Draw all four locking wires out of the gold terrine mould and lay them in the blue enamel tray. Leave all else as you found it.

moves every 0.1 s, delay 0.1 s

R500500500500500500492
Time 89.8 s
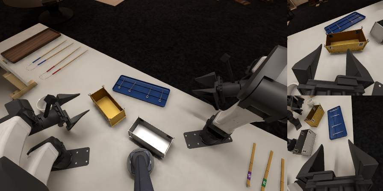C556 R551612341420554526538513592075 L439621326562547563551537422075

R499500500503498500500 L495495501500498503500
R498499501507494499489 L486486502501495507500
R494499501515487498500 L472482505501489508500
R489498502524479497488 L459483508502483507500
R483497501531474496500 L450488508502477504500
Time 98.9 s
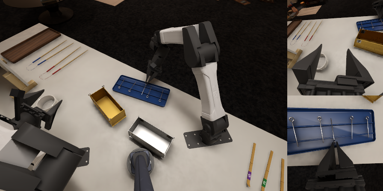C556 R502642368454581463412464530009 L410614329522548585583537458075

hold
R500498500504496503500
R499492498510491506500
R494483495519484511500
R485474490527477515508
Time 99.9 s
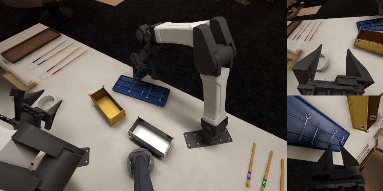C556 R485629362441580486431442457025 L410614329522548585583537458075

R440476480536471516500
R442482479536472516500
R448487481536472516500
R457493486535473515500
R466497491533475514500
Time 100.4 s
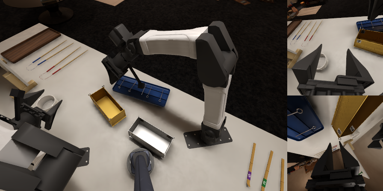C556 R459621354426567498476470408025 L410614329522548585583537458075

R478499494525481511500
R487499497517488508500
R494498498509494504500
hold
hold
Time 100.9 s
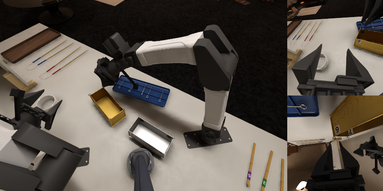C556 R451622352418558499500499400025 L410614329522548585583537458075

R496503500
R492508500
R491511500500499501500
R492512500
R495510500
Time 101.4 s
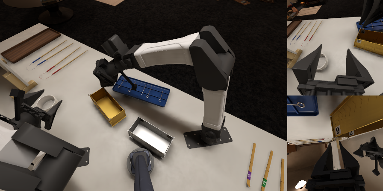C556 R448624352418557499501499400025 L410614329522548585583537458075

hold
hold
R498500499500500500476
hold
hold
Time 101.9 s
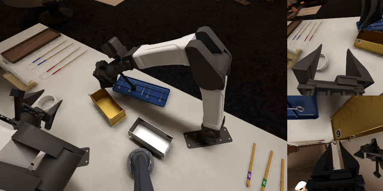C556 R448626352418557499501499400014 L410614329522548585583537458075

hold
R498500500
hold
hold
R498493499501500501509
R498486499502500502500
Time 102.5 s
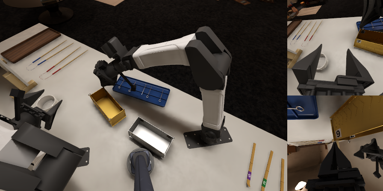C556 R448626352418557499501499400002 L410614329522548585583537458075

R498477500
R498469501
R498462501
R498460499502499502500
R498463499502499502509
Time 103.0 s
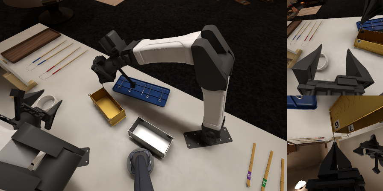C556 R448618353418557500500500400003 L410614329522548585583537458075

R499468499
R498478498
hold
hold
hold
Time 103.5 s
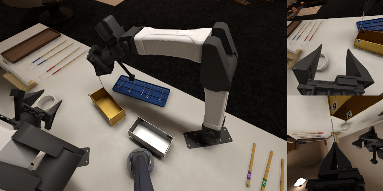C556 R448607353417556500501501400003 L410614329522548585583537458075

R500495499
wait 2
R501495500496503500490
R505494502491506498500
R510496507481512495500
R516502517473518491500
R524513525466524488500
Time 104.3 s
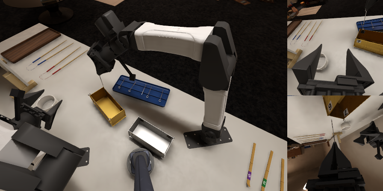C556 R450605354419559499491485402002 L410614329522548585583537458075

R530522529462526486500
R535530529461527486500
R536534530461528486500
R536538527461529486500
R533539524462529486500
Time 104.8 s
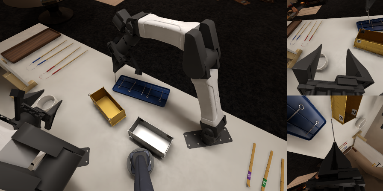C556 R465618367432573491446442439002 L410614329522548585583537458075

R531541520462529486500
R527541517463528486500
R519537512466526487500
R512530508470522488500
R507519504479516491500
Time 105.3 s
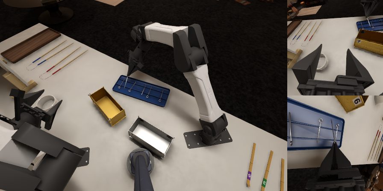C556 R477636375441577475420440506002 L410614329522548585583537458075

R503511501487510495500
R501504500493505498500
hold
hold
hold
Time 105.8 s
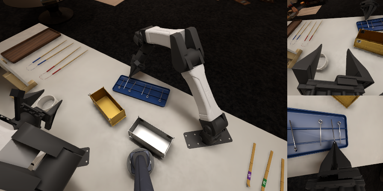C556 R478639376443576470418448524002 L410614329522548585583537458075

R501506502
R502510503498499500500
R502511502
R501508501498499501510
R501503501499499501508
R501502501
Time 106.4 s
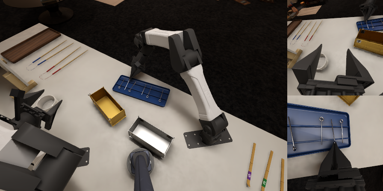C556 R479642376443576468418448524010 L410614329522548585583537458075

hold
hold
hold
hold
R503500499504496502500
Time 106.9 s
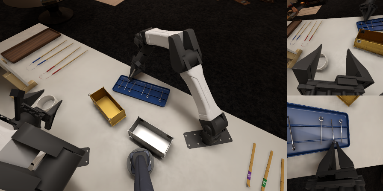C556 R479642376442575468418447523009 L410614329522548585583537458075

R503494496511490505500
R499484491520482509500
R490474485528475513508
R478468477533471516500
R468468470535469518511
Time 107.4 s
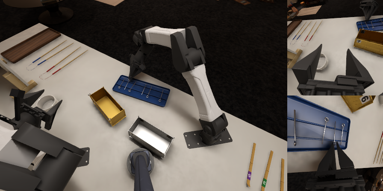C556 R477636372440576474424436487017 L411614329522548585583537458075

R461471464535470518500
R457475462534470517500
R455477461533471516500
R453478462533471516500
R453481463533471517500
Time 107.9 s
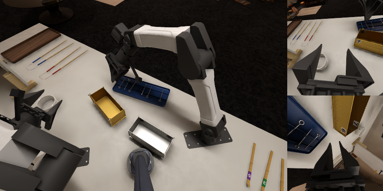C556 R459625358431570482460443429024 L410614329522547585583537458075

R456484467533470518500
R464490473532471518500
R471495478530473517500
R481499485523479513500
R489500492516486509500
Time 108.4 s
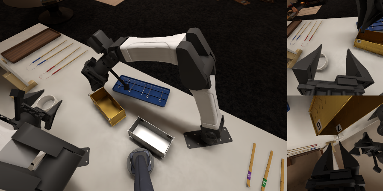C556 R439620343421558481515489402024 L410614329522547585583537458075

R495499496509492505500
hold
hold
hold
R496501496
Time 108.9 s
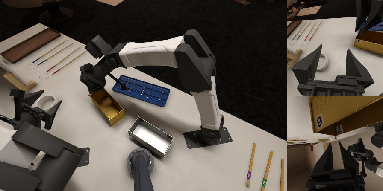C556 R438621342420557480525500403024 L410614329522547585583537458075

R492507494
R490510494499500501500
R490511496
R494510497
hold
